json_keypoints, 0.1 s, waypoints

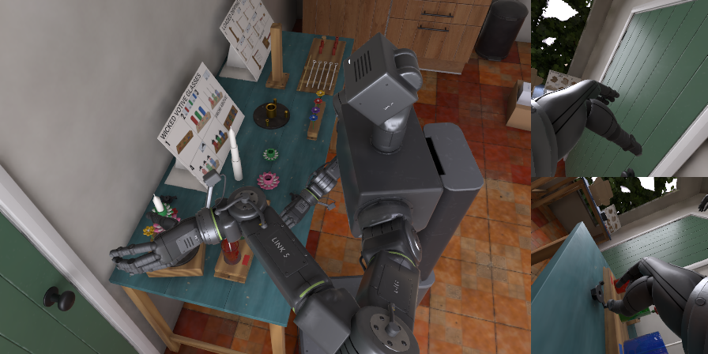R 267 -118 865, 60 14 -79, 41 80 45, 15, tips 13 20 104, 13 58 105, 5 37 63, -8 34 56, -18 33 50. L 540 234 1449, 91 -33 -26, -39 -90 -21, 81, tips 13 10 103, 18 -89 104, 3 -89 105, -11 -90 102, -24 -88 86. Base. Camera 298 611 2066, 2 -62 -78, -100 3 -5
{"right": {"points": [195.6, -134.7, 959.8, 260.2, -132.1, 857.2, 274.4, -104.4, 872.8], "thumb": [12.6, 20.2, 104.2], "index": [12.9, 58.3, 105.3], "middle": [5.2, 36.9, 62.6], "ring": [-8.1, 33.5, 55.8], "little": [-18.2, 33.3, 50.0]}, "left": {"points": [431.5, 273.7, 1480.4, 520.7, 188.7, 1438.6, 559.8, 278.9, 1459.9], "thumb": [12.7, 10.3, 103.3], "index": [17.7, -89.0, 104.3], "middle": [3.3, -89.5, 105.3], "ring": [-10.5, -90.1, 102.1], "little": [-23.6, -87.9, 85.7]}, "base": [0.0, 0.0, 0.000]}

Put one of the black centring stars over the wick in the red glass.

{"right": {"points": [182.5, -124.0, 942.8, 261.4, -127.9, 850.9, 268.1, -95.9, 861.7], "thumb": [12.6, 20.1, 104.2], "index": [12.8, 58.6, 105.2], "middle": [5.2, 36.9, 62.8], "ring": [-8.1, 34.0, 55.7], "little": [-18.1, 33.3, 50.0]}, "left": {"points": [432.3, 274.1, 1479.7, 521.6, 189.1, 1437.9, 560.7, 279.2, 1459.2]}, "base": [0.6, 0.0, 0.000]}
